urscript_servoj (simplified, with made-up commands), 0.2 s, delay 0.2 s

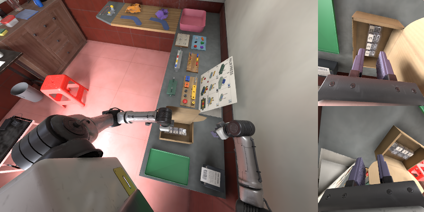R joints 45 20 -52 85 54 -96 -31, 541 -92 986, -4 16 -99, -98 19 7, 28. L joints 11 26 -38 126 30 -108 0, 350 140 968, 8 -9 -99, 77 63 0, 28. Torso joints 502. Base. Camera 201 45 1629, 29 31 -90, 74 -67 0
right: servoj([0.7810, 0.3426, -0.9052, 1.4836, 0.9356, -1.6727, -0.5490])
right: rq_move(178)
left: servoj([0.1992, 0.4602, -0.6628, 2.1929, 0.5315, -1.8905, 0.0067])
left: rq_move(178)
set_torso([0.502])
set_base([0.000, 0.000, 0.0000])

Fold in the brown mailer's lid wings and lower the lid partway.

right: servoj([0.8600, 0.2757, -0.9353, 1.3657, 1.0243, -1.6548, -0.8467])
left: servoj([0.2881, 0.6691, -0.7189, 2.3926, 0.7361, -1.8438, 0.2051])
set_torso([0.503])
